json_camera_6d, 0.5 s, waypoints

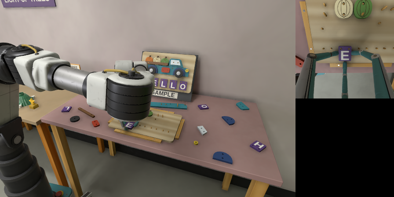R -96 135 867, 2 88 47, 63 36 -69, 43, tips 0 -30 199, 26 16 199, -20 12 198. Base. Camera 546, -1 -88 -47
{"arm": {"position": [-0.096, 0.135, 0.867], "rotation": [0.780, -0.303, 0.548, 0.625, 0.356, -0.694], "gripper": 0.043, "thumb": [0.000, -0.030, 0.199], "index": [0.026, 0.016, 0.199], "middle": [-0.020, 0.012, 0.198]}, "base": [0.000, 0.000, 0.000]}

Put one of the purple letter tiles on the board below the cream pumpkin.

{"arm": {"position": [-0.096, 0.134, 0.866], "rotation": [0.780, -0.299, 0.549, 0.625, 0.357, -0.694], "gripper": 0.050, "thumb": [0.000, -0.033, 0.199], "index": [0.029, 0.017, 0.199], "middle": [-0.024, 0.014, 0.198]}, "base": [0.000, 0.000, 0.000]}
